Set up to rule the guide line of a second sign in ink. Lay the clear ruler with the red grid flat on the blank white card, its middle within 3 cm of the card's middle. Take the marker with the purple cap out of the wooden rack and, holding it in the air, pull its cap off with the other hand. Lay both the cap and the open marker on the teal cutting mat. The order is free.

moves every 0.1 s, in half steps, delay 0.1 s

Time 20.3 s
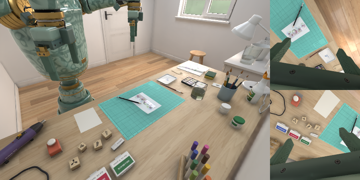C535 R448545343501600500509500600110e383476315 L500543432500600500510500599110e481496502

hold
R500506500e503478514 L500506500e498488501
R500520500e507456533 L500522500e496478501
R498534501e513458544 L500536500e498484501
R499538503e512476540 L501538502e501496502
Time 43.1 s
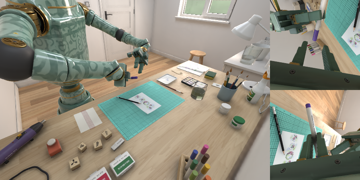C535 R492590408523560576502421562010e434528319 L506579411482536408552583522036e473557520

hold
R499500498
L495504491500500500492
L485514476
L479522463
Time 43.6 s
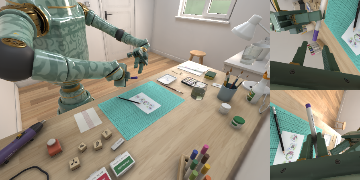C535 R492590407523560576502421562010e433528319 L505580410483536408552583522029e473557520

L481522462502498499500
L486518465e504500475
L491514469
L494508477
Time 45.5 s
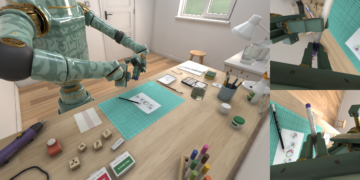C535 R493589406524560576503421562010e433528318 L503585397481537409551583523012e474558508

L531484479
L519488487
hold
hold
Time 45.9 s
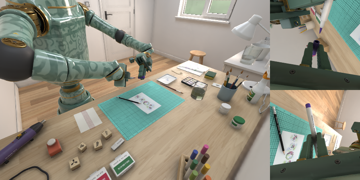C535 R492590407523560576502421562010e433528319 L510581393483536408551582523012e475555501

hold
R499508492494500506500 L504512511509500497500
R500520481486500513500 L509526525519500493500
R502528476479502520500 L513536536528498490500
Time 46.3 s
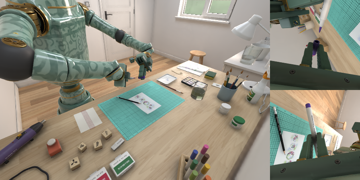C535 R492591407522562575504422563010e434527319 L511582394484539409552581526012e475555501

R500532470476502523500e534470520 L515542543535498490500
R501534466474502524500e535470522 L518542547535498490500
R501534466474502524500 L518544547536498487500
R501532466474502524500 L518544545536498487500
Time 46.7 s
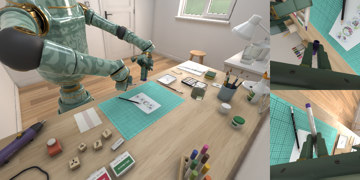C535 R492597401511576564516435574010e440522322 L514591403488559420557569543012e478549505

R500532464473502524500 L518544547536498487500
R498532465473500526500e533496529 L517542549537498489500
R499532466475500526500e531508527 L517540549537496489500
R499532466474502524500e530508530 L518540547536498487500e509470488
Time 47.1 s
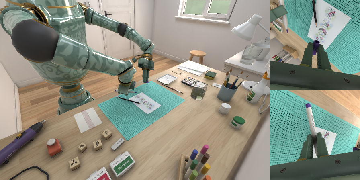C535 R492605393496587549528454584010e447520328 L518601413496579439562550560012e481543505

R501530466474502524500e530512532 L518542547536498487500
R500528468474502524500e528518532 L517538549536498487500
R499532466474502524500e529526534 L515542550536498487500
R500538468476502523500e528532539 L516544545535498490500
